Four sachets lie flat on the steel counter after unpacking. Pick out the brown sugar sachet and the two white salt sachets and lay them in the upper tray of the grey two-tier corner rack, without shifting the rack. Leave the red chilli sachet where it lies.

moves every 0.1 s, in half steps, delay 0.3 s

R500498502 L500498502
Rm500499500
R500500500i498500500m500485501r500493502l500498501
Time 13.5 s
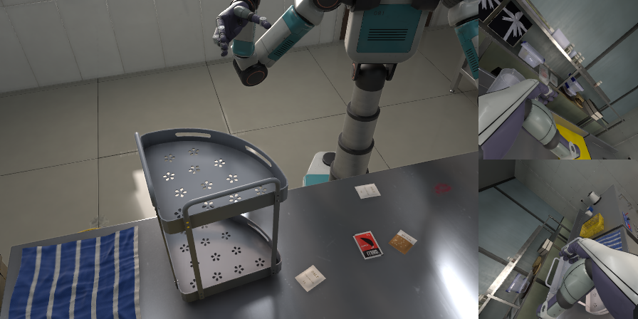C545 R499624475545499411411511455093t515490622i521603619m504605623r487605619l472601598e503700557 L644622416409508460459494591093t515510622i521397619m504395623r487394619l472399598e683692495

Ri496500500m500461494r500464501l501481507
Ri495500500m501442477r501442485l504457503 L502500500
Rm502449466r503439464l509440482
Rm502470470r504461462l509451467
Ri499500500r503484472
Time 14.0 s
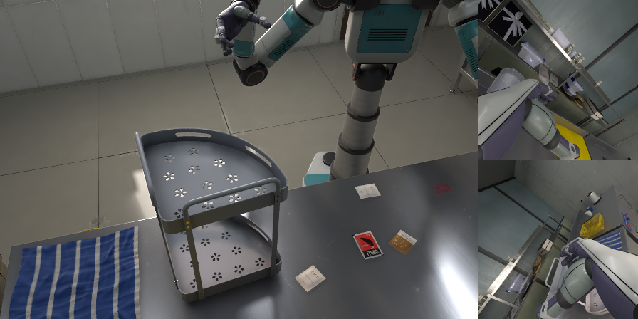C545 R499623475545499411411511455086t515490622i518603619m504578622r487583623l472591603e503700557 L644622416409508460459494591093t515510622i521397619m504395623r487394619l472399598e683692494

Rm501497493r501497489l503492483
Rr500499495
R499502494502498501500t500504500i500497501r500499497
R499510486505498503500t500508500i500494502
R499522471510494506500t500510500i500491503
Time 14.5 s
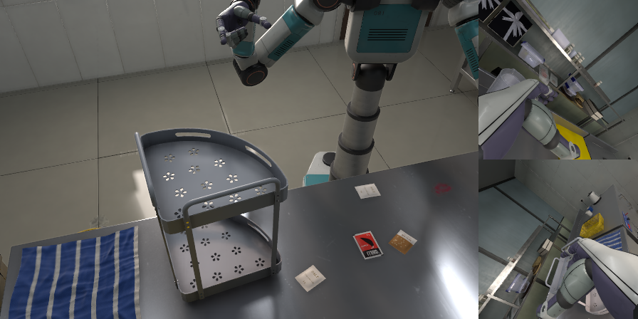C545 R499623475545499411411511455065t515490622i516603619m506537587r491532581l481532572e503700557 L644622416409508460459494591093t515510622i521397619m504395623r487394619l472399598e683692494

R499534455515490511500t500511500i499490503
R509548444522488513500t500511500i499489502
R520560439524488515500t500511500i500489502
R531566443526486514500t500510500i500489501
R543568448526486514500t500507500i500490501
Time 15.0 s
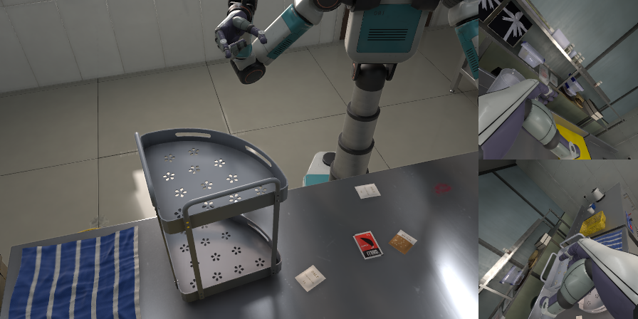C545 R499630467550510414413510451048t515502622i515593622m507537587r491532579l482532571e501698557 L644622416409508460459494591093t515510622i521397619m504395623r487394619l472399598e683692494

R549570457526488514500t500506500i500490500 L501500504
R558568467524488513500t500504500i500496500
R564568466523490511500t500505500i500500499 L500498502
R565570463523490511500t500506500i500499500 L501500496
R567568469521492511500t500499500i500495500r500500499
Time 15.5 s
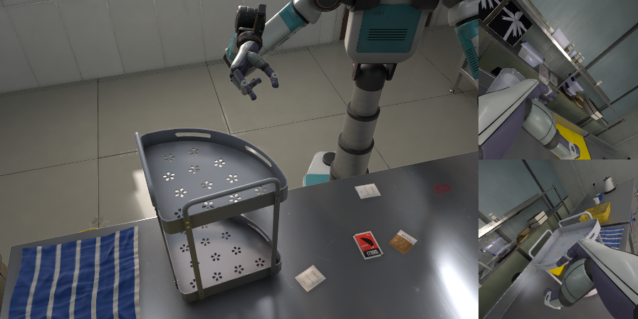C545 R510650453557538427419512443027t515515622i515576623m507537587r491532579l482532571e496693557 L644622416409508460459494591093t515510622i521397619m504395623r487394619l472399598e683692495

R570566477519494510500t501509497i502483498m500499497r500499496l501500498
R571566480519494510500t500499500i500499500m499500500r500500499l500501500
R572566482516496508500t500502500i499503500m500500501
R572566482515498509500t500506500i500498500m500500501r500500499l501500500
R574566484512500507500t501517496i502484497m500498496r500499496l501499497
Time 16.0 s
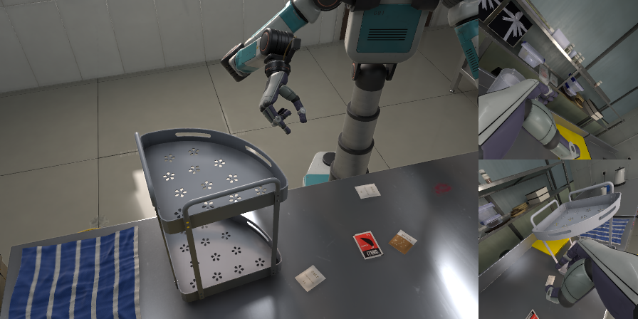C545 R529671445557557441422516440014t516522621i516566622m507536585r491531578l482532570e494690550 L644622416409508460459494591093t515510622i521397619m504395623r487394619l472399598e683692494

R574566484510502508500t500502500i500499500m500499500r500499500l501500501
R577566485510502508500t500494501i499509501m500500501r500500501e549532463
R577566487508504506500t499490502e552534469
R577566487503506505500m500501501
R578566489501506506500
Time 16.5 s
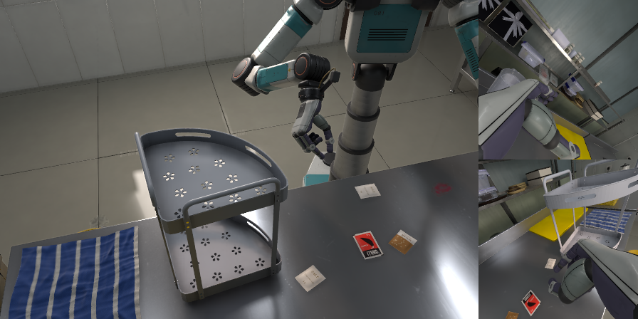C545 R550690440552569449421517442005t516530620i516563622m506535585r491531577l482532569e503697538 L644622416409508460459494591093t515510622i521397619m504395623r487394619l472399598e683692494

R578564489501508506500
R578566491499508506500e568532485
R578566491498510507500e567528490
R578566489496510507500e572526493
R578566489496510507500e575522494
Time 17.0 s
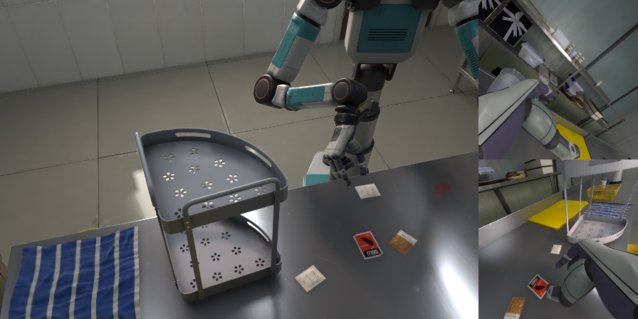C545 R571709437545573448416514447018t515522622i515573623m506536587r491531579l482532570e521707532 L644622416409508460459494591093t515510622i521397619m504395623r487394619l472399598e683692494

R575564488494512508500e574518492
R571562487494512508500e572514491
R562556485493508506500
R548546484495506503500
R532532486497506503500
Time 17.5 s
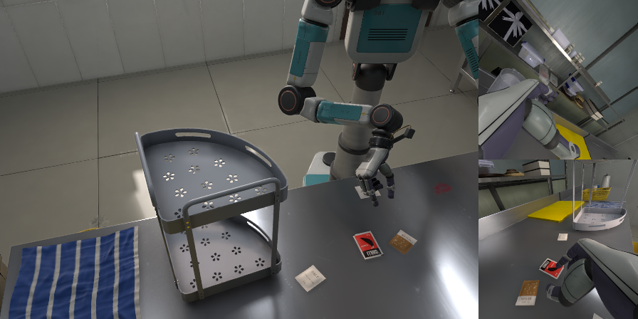C545 R594730433532573440410504456018t515522622i515573623m506536587r491531579l482532570e545714528 L644623416409508460459494591093t515510622i521397619m504395623r487394619l472399598e683692494

R518518491497504503500
R507508496
hold
R498500500
hold
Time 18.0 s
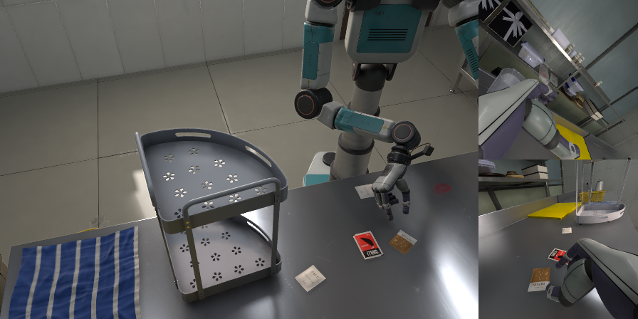C545 R602738430527572436408500460018t515522622i515573623m506536587r491531579l482532570e554715527 L644622416409508460459494591093t515510622i521397619m504395623r487394619l472399598e683692494

hold
R501502496
R502504489
R504508476
R508514465
R509518461
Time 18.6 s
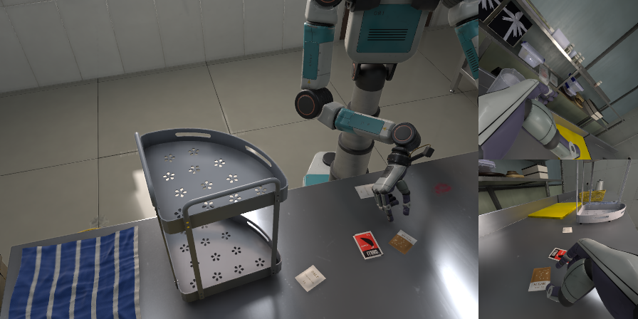C545 R603738429528572436408500460018t515522622i515573623m506536587r491531579l482532570e554715527 L644622416409508460459494591093t515510622i521397619m504395623r487394619l472399598e683692494

R508518459e517486469
R508520467e514486472
R507522478
R503522489
R501520496
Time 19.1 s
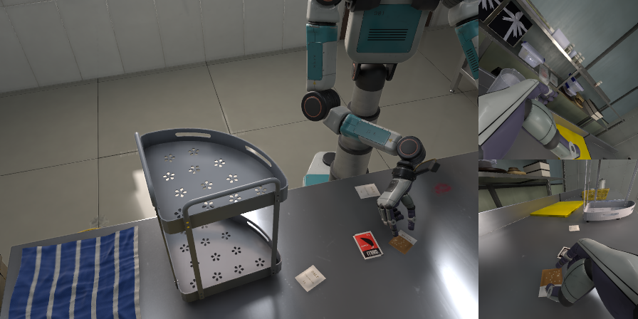C545 R605743419527572436408500460018t515522622i515573623m506536587r491531579l482532570e559712520 L644622416409508460459494591093t515510622i521397619m504395623r487394619l472399598e683692494

R500514498
R500508500
R500504502
L500498502
R498502500
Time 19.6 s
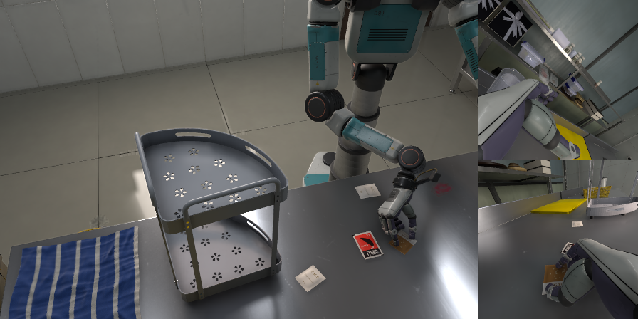C545 R605748416528572436408500460018t515522622i515573623m506536587r491531579l482532570e561711518 L644623415409508459459494591093t515510622i521397619m504395623r487394619l472399598e683692494

hold
L498498500
R498502500t498499501
R498506500i499500500
R498508500
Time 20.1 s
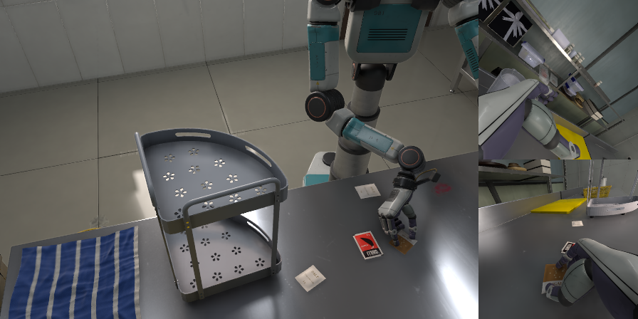C545 R606749416528572436408500460018t516522622i515573623m506536587r491531579l482532570e562711518 L644622416409508460459494591093t515510622i521397619m504395623r487394619l472399598e683692495

R500510502t497500500
hold
Rt496500500
hold
R500508500t495499500
R498506500i499501499
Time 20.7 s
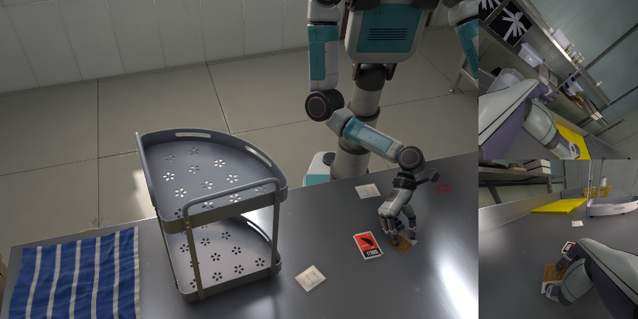C545 R606749416528571436408500460018t517522622i515573623m506536587r491531579l482532570e562711518 L644622416409508460459494591093t515510622i521397619m504395623r487394619l472399598e683692494

R498504500t497502500i500496500
Rt498505500i500494500
Ri500496500
Rt498506500i500494500
Rt499506499i501493499
R498504500t498506499i501493499 L500500500
Rt498507499
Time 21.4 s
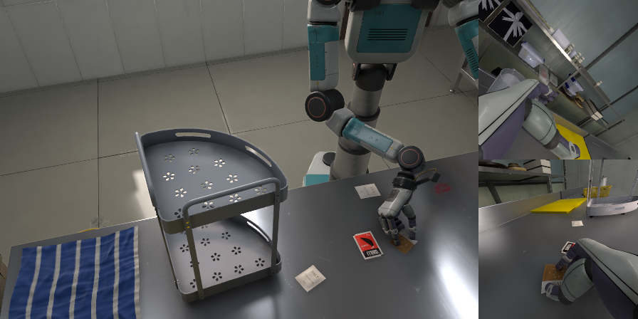C545 R606749416528572436408500460015t517523623i515570623m506536587r491531579l482532570e562711518 L644622416409508460459494591093t515510622i521397619m504395623r487394619l472399598e683692494

R500502500i500499500 L500500500
R500502498i500501500
Rt498505500
Ri500499500 L500500500
R500502500t498505500i500501500
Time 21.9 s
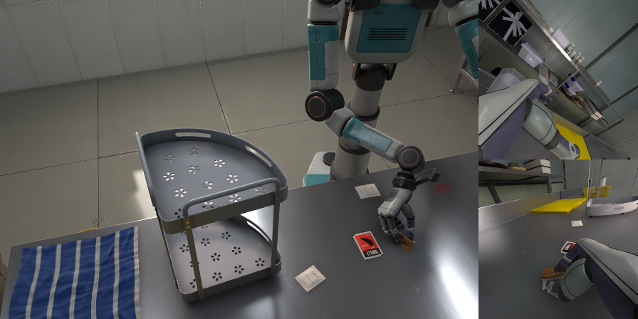C545 R605749416528572436408500460006t517529622i516563622m506536587r491531579l482532570e562711519 L644622416409508460459494591093t515510622i521397619m504395623r487394619l472399598e683692495

R498502500t498506499
Ri500499500
Rt497505499i499500500
hold
Rt497504500i500498500
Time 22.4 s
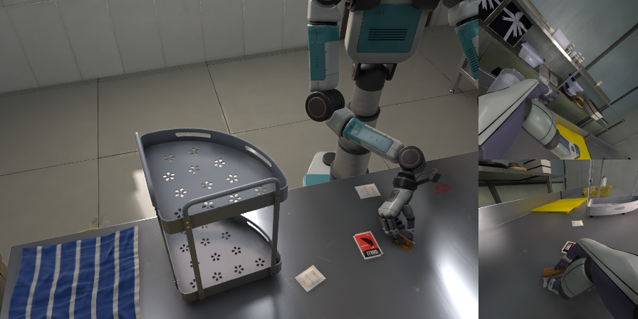C545 R606749416528572436408500460002t518533622i516564622m506536587r491531579l482532570e562711518 L644622416409508460459494591093t515510622i521397619m504395623r487394619l472399598e683692495

Rt498504500i501496499
Rt498504500i501495499
Rt498505500
Rt497505500i499503501
Rt497505499
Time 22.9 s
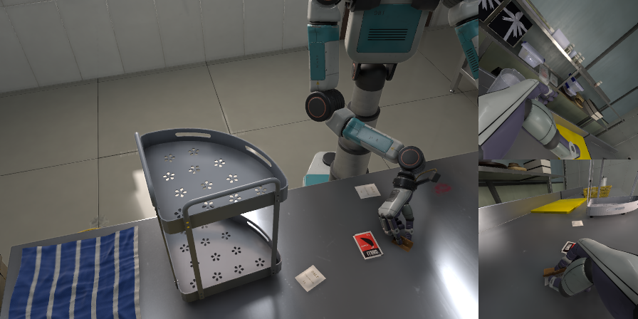C545 R606749416528572436408500460000t517537622i516563622m506536587r491531579l482532570e562711518 L644622416409508460459494591093t515510622i521397619m504395623r487394619l472399598e683692495

Rt497506499
Rt497507499i500498500
Ri500496499
Rt497506499i501495499
hold
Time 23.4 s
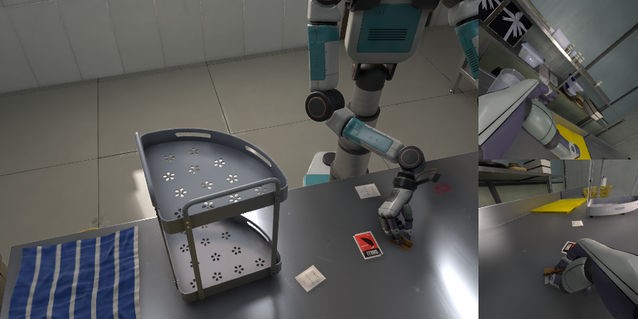C545 R606749416528572436408500460000t518541623i515564622m506537587r491531579l482532570e562711518 L644622416409508460459494591093t515510622i521397619m504395623r487394619l472399598e683692495

Ri500502500
hold
Ri499503501
Ri499503501
hold
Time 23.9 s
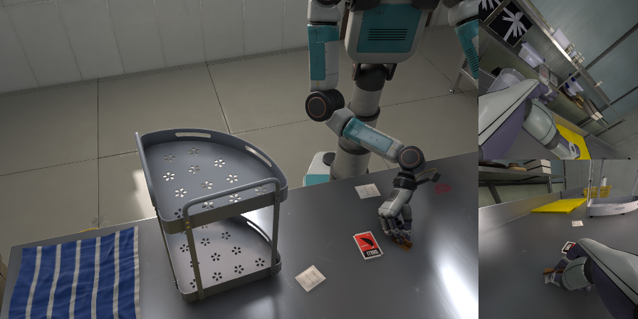C545 R606749416528572436408500460000t518543624i516561622m506537587r491531579l482532570e562711518 L644622416409508460459494591093t515510622i521397619m504395623r487394619l472399598e683692495

Ri500498500
Ri501496499
Rt497502498i501495499
Ri501498499
Ri500502500
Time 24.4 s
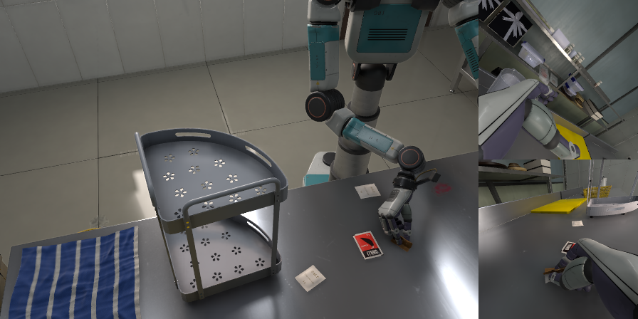C545 R606749416528572436408500460000t518544624i515565623m506537587r491531579l482532570e562711518 L644622416409508460459494591093t515510622i521397619m504395623r487394619l472399598e683692495

Rt497501499i499504501
R499502502t497500499i499505501
Ri499502501 L500498500
Rt497499500i500498500 L498498499
Ri500497500
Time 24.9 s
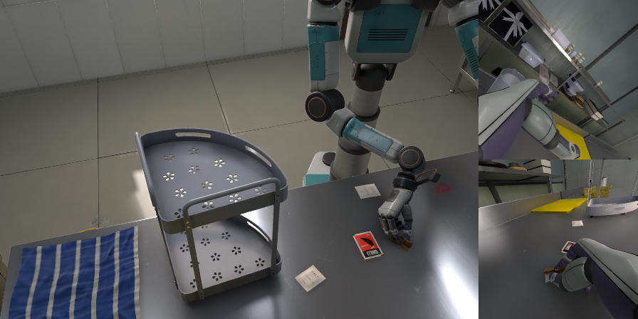C545 R606749416528572436408500460000t518544622i516564622m506537587r491531579l482532570e562711518 L644622416409508459459494591093t515510622i521397619m504395623r487394619l472399598e683692495

R498502500t497499500i501496499 L498500500
Ri501495499 L500500500
hold
Ri499503501 L502500501
hold
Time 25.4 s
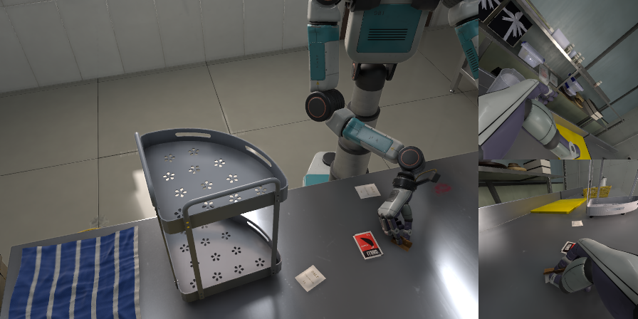C545 R605749416528572436408500460000t518542622i516562622m506537587r491531579l482532570e562711518 L644622416409508460459494591093t515510622i521397619m504395623r487394619l472399598e683692494

Ri500502501
Rt497499500i500497500
Ri501496499
Ri500495499
R500498500
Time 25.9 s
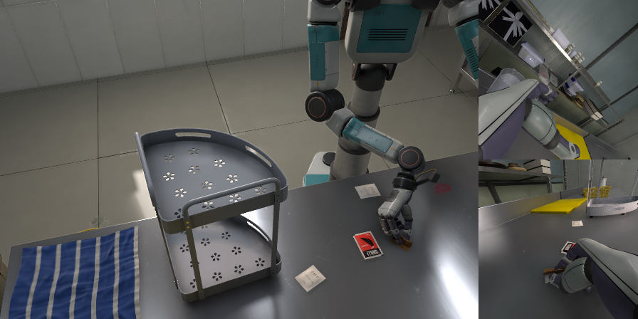C545 R605749416528572436408500460000t518542622i516563622m506536587r491531579l482532570e562711518 L644622416409508460459494591093t515510622i521397619m504395623r487394619l472399598e683692494

R500494500i499503500
R500484502i500501500
R500470502i500498500
R500454502i500503501
R500446502e491494490 L499498502
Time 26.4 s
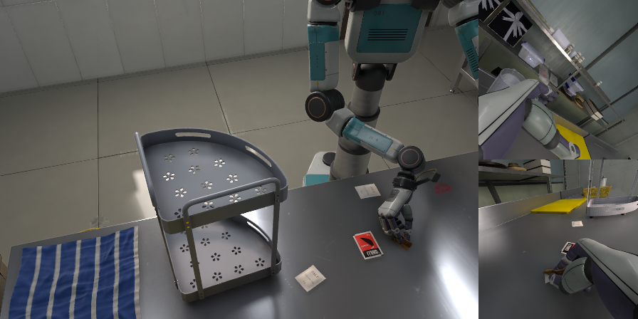C545 R605748416528572436408500460000t518541622i516560622m506536587r491531579l482532570e562711518 L644622416409508460459494591093t515510622i521397619m504395623r487394619l472399598e683692495

R500456500i500501500
R501470498i500496499 L501500498
R502484500i500496500
Ri499502501
hold
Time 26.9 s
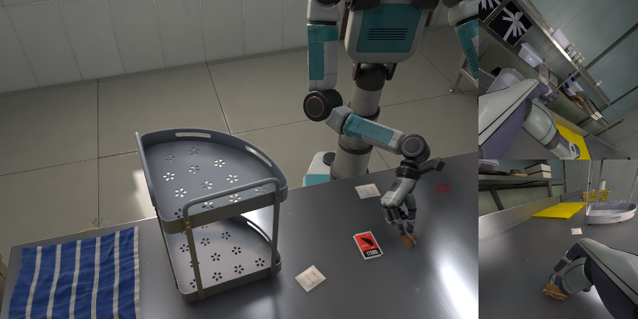C545 R605737416528572436408500460000t517541622i516563622m506536587r491531579l482532570e560710517 L644622416409508460459494591093t515510622i521397619m504395623r487394619l472399598e683692495

Ri500499500
R498498500i501496499
hold
Rt498495500i500499500
R503502503t498491500i499505501
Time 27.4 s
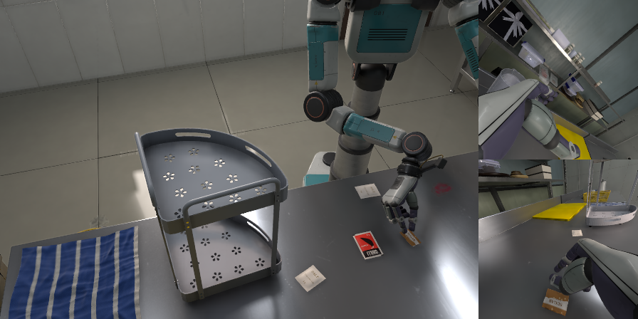C545 R606736416528572436408500460000t517541622i516562622m506536587r491531579l482532570e560710517 L644622416409508459459494591093t515510622i521397619m504395623r487394619l472399598e683692494

R505504505t498488500i498508502
R511506510t499488500i499510501
R516508515t500489500i499510501
R518510516
R516508517i500504500
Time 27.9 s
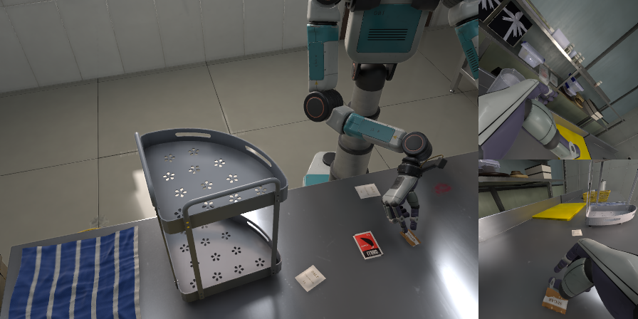C545 R606736417528572436408500460001t515533622i516563622m506536587r491531579l482532570e560710517 L644622416409508460459494591093t515510622i521397619m504395623r487394619l472399598e683692494

R511508512
hold
R500502502
hold
hold
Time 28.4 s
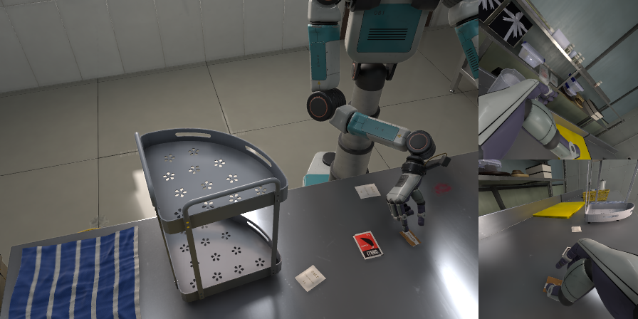C545 R610738420528572436408500460017t515523622i515573623m506536587r491531579l482532570e563711519 L644622416409508460459494591093t515510622i521397619m504395623r487394619l472399598e683692495

hold
hold
R502498501
R502496501
hold
hold
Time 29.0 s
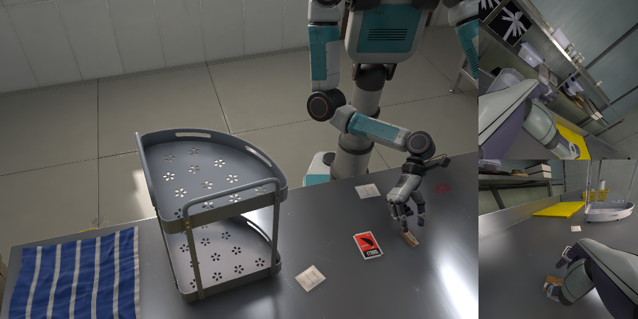C545 R610739420528572436408500460017t515522622i515573623m506536587r491531579l482532570e563711519 L644622416409508460459494591093t515510622i521397619m504395623r487394619l472399598e683692494

hold
hold
hold
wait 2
R500506502
R500514502
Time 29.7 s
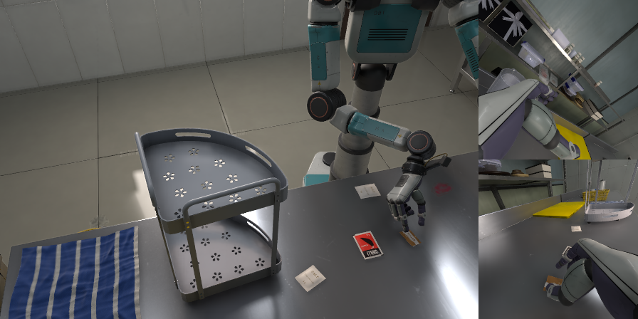C545 R611738420528572436408500460017t515522622i515573623m506536587r491531579l482532570e563711519 L644622416409508460459494591093t515510622i521397619m504395623r487394619l472399598e683692495

R501524498
R505530495
R505528495
R501524498e502498493
R500518498
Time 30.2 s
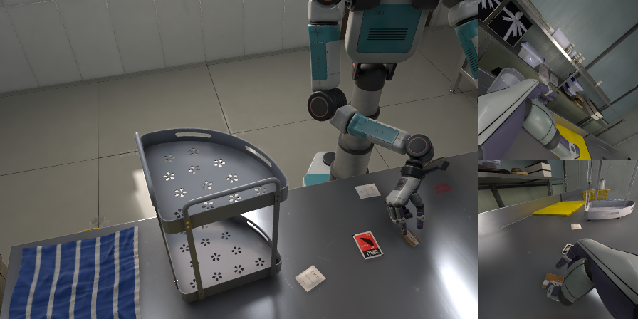C545 R611743420528572436408500460017t515522622i515573623m506536587r491531579l482532570e564711520 L644622416409508460459494591093t515510622i521397619m504395623r487394619l472399598e683692495

R500514498
R498510500
R499506502
hold
hold
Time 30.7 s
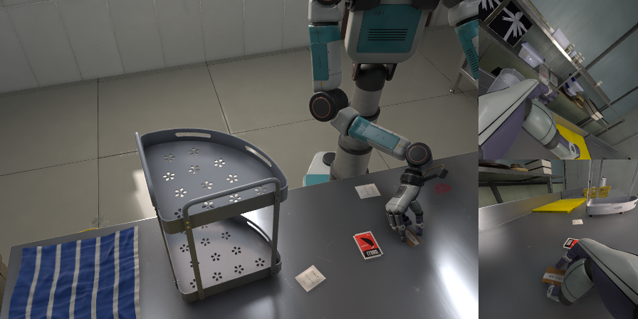C545 R611748419528572436408500460017t516523622i515573623m506536587r491531579l482532570e565711519 L644622416409508460459494591093t515510622i521397619m504395623r487394619l472399598e683692494

Rt498503500i500493500
Rt498506500i500490499
Ri501491499
Rt498506499i501494499
Rt498505500
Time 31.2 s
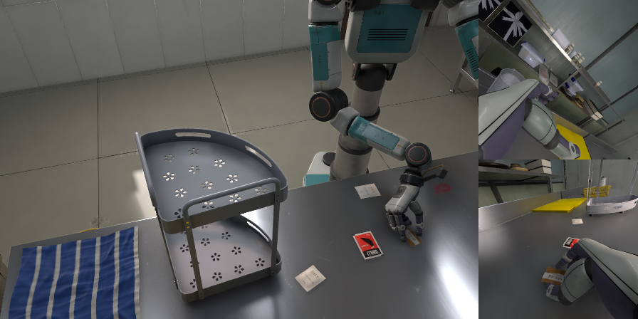C545 R611749419528572436408500460015t517523622i515569623m506536587r491531579l482532570e565711519 L644622416409508460459494591093t515510622i521397619m504395623r487394619l472399598e683692494

R498502500t498505500i500499500
Rt498505500i500502501
R496502499t498506499i500501500
Rt497506500i500498500
Rt497506500
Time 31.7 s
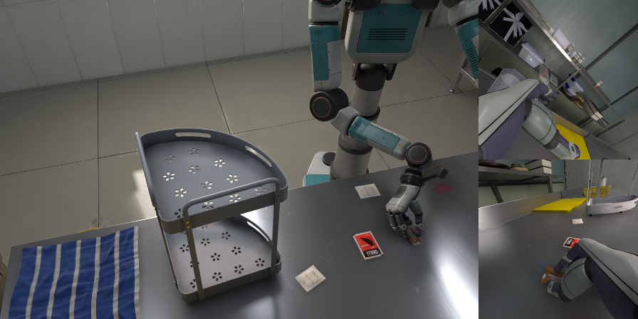C545 R612749419528572436408500460005t517529623i516563622m506536587r491531579l482532570e565711519 L644622416409508460459494591093t515510622i521397619m504395623r487394619l472399598e683692495

Ri499500500
Rt497506499i500498500
Rt498507499i501495499 L502500501
Ri501495499
Rt498506499
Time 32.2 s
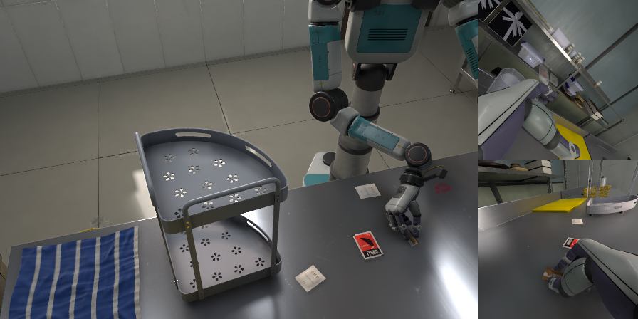C545 R611749419528572436408500460000t517535623i516563622m506536587r491531579l482532570e565711519 L644622416409508460459494591093t515510622i521397619m504395623r487394619l472399598e683692494

Rt497506499
hold
Rt497506499
Rt497506499
Rt497506499
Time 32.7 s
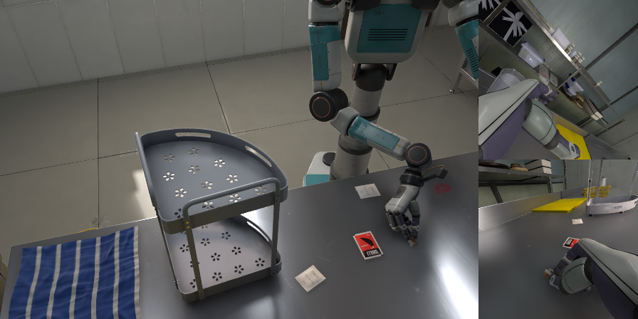C545 R611749419528572436408500460000t518540623i517559621m506537587r491531579l482532570e565711519 L644622416409508460459494591093t515510622i521397619m504395623r487394619l472399598e683692494

Rt497507499i499504501
Rt499512494i500498499m500499498r500499498l500500499
Rt500525488i502483495m500498496r500499496l501499497
R498502500t502532481i505473489l502499496
Rm500498496r500499496l502499496 L499498502
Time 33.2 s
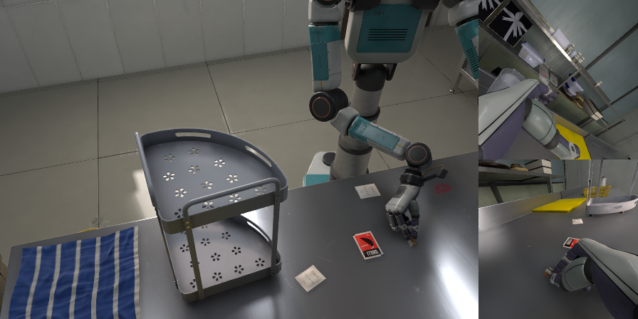C545 R611749419528572436408500460000t518543624i516561622m506537587r491531579l482532570e565711519 L644622416409508460459494591093t515510622i521397619m504395623r487394619l472399598e683692494

R500498500t501532482i505472489m500498496r500499496l502500496
R500492500m501498496r500499496l501499496 L502500500
R500480500t501528485i504475491m501498496r500499496l501499496
R502468500t499520490i502484495m501498496r500499496l501499496 L500498502
R500456500t498516493i501487497m500498496r500499496
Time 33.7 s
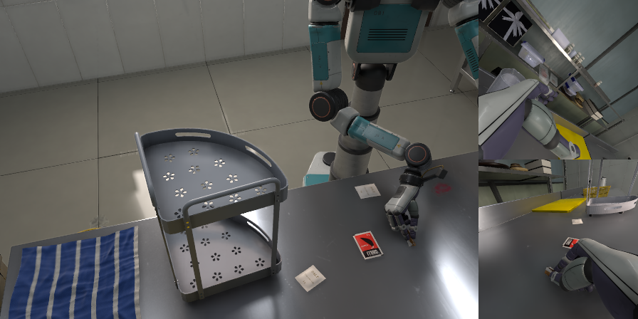C545 R611749419528572436408500460000t518545622i516561622m506536584r492530574l484531564e565711519 L644623416409508460459494591093t515510622i521397619m504395623r487394619l472399598e683692494

R500448502m500498496r500499496l500500498
R499456502m500499496r500499496e494496491
R498470500r500500496l500501499
R498486500m501499496r500500496l500501499 L498500500
R500494500m501499496l500501499
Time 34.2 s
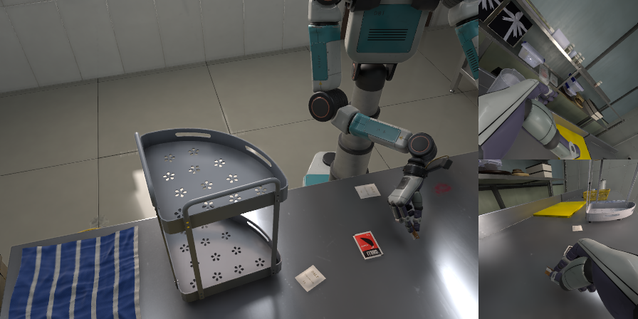C545 R611738419528572436408500460000t518545623i516561622m506535582r492528569l484530559e564711519 L644622416409508460459494591093t515510622i521397619m504395623r487394619l472399598e683692494

Rr500500497
Rm500499496
Rr500501498
R498490500m500499496r500501498
R492476500498500500500m501499496
R479458499494498501500m501499496
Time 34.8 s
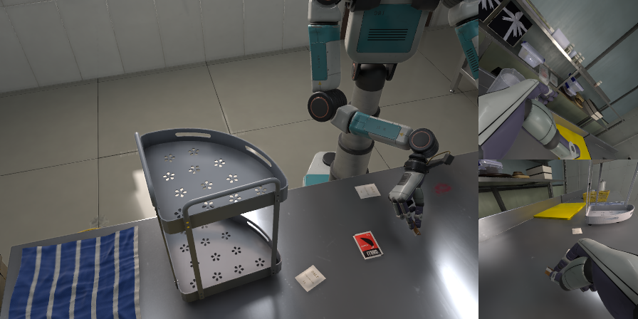C545 R611735419528572436408500460000t518546623i516562622m506536581r492528565l483531557e564710518 L644622416409508460459494591093t515510622i521397619m504395623r487394619l472399598e683692494

R467442498492498502500m501499496
R453428495490498502500m500499496e455496493
R443418495488496503500m500499496e446492489
R435416493488496503500e442490491
R430420492490498502500m501499496e445488493
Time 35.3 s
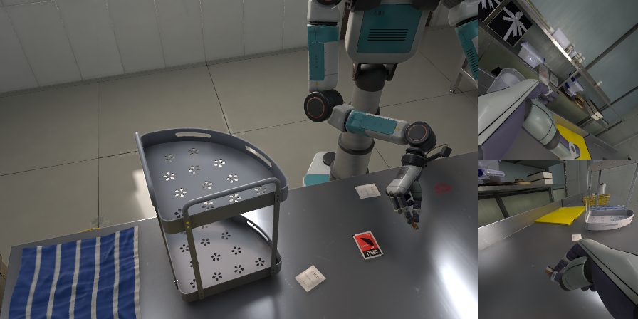C545 R607727419528570434409498459000t518546623i516562622m506535579r492529564l483531556e560711518 L644623415409508460459494591093t515510622i521397619m504395623r487394619l472399598e683692495

R428420493491498504500m501499496e444486491
R428420493493496504500e444482491
R428422493492498502500m500499496e444480491
R426424493492498502500e446476491
R427424495495498503500e448474490
